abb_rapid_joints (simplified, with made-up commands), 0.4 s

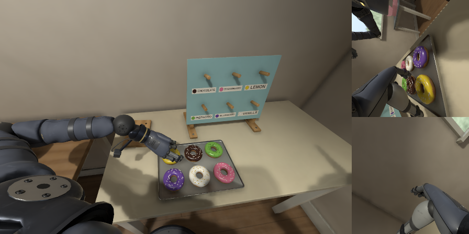R joints 50 67 -4 137 19 -102 138, 473 -429 471, 100 2 -1, 2 -100 -3, 96, tips 15 -12 123, 21 106 124, 4 106 125, -13 107 122, -28 104 102. L joints 39 80 -55 134 98 -36 -86, 395 179 64, 59 -22 -78, 35 94 0, 94, tips 15 7 124, 24 -101 125, 6 -101 125, -10 -40 66, -21 -39 60. Torso joints 593. Head 24 42. Camera 127 34 531, 68 30 -67, 41 -91 0
T_ROB_R: MoveAbsJ [50.3,67.4,-4.4,136.6,19.5,-102.5,137.7], v10, fine, tool0;
T_ROB_R: g_MoveTo 96.0;
T_ROB_R: Set_thumb [14.9,-12.0,123.1];
T_ROB_R: Set_index [21.1,105.6,124.2];
T_ROB_R: Set_middle [3.9,106.3,125.3];
T_ROB_R: Set_ring [-12.5,106.7,121.6];
T_ROB_R: Set_little [-28.1,104.4,102.2];
T_ROB_L: MoveAbsJ [38.5,80.3,-55.3,134.1,97.9,-36.1,-85.7], v10, fine, tool0;
T_ROB_L: g_MoveTo 93.7;
T_ROB_L: Set_thumb [15.1,7.3,124.5];
T_ROB_L: Set_index [23.8,-101.3,125.3];
T_ROB_L: Set_middle [6.2,-101.5,125.0];
T_ROB_L: Set_ring [-9.7,-40.0,65.9];
T_ROB_L: Set_little [-21.4,-38.7,59.7];
Set_torso [592.9];
Set_head [24.0,42.1];

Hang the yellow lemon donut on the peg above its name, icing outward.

T_ROB_L: MoveAbsJ [36.2,79.6,-56.8,133.1,96.1,-33.9,-87.4], v50, fine, tool0;
T_ROB_L: g_MoveTo 93.2;
T_ROB_L: Set_index [24.1,-100.4,125.8];
T_ROB_L: Set_middle [6.1,-101.4,125.4];
T_ROB_L: Set_ring [-9.7,-40.0,66.0];
T_ROB_L: Set_little [-21.2,-39.1,59.4];
Set_head [23.8,42.1];
